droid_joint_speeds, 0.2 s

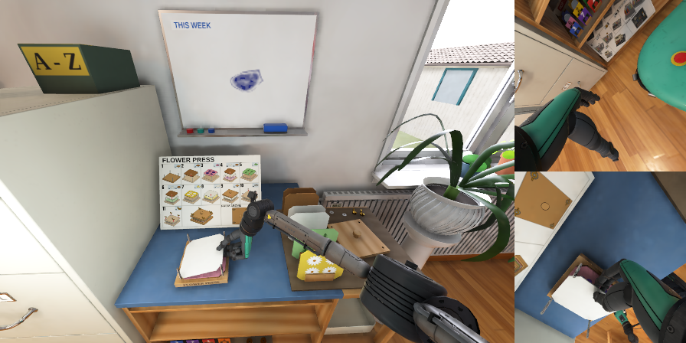R joints 56 11 -62 63 -110 71 -54, 533 89 859, -4 90 -44, 4 -44 -90, 0, tips 15 40 123, 24 53 125, 6 52 125, -10 42 56, -22 42 51. L joints -15 39 -54 58 -43 -21 100, 50 374 457, -34 19 -92, -94 -2 34, 96, tips 15 12 123, 21 -106 124, 4 -106 125, -13 -107 122, -28 -104 102. Torso joints 311. Base. Head -3 26. Camera 119 -5 1392, 87 -5 -50, -6 -100 0

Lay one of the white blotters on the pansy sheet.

[-0.04, -0.01, -0.02, -0.09, 0.00, -0.07, -0.08, 1.00, 0.000, 0.000, 0.000, 0.000, 0.000, 0.000, 0.000, 0.000, 0.000, 0.000, 0.000, 0.000, 0.000, 0.000, 0.000, 0.00, 0.00, 0.00, 0.00, 0.00, 0.00, 0.00, 0.00, 0.000, 0.000, 0.000, 0.000, 0.000, 0.000, 0.000, 0.000, 0.000, 0.000, 0.000, 0.000, 0.000, 0.000, 0.000, 0.000, 0.000, 0.000, 0.00, 0.00, 0.00]
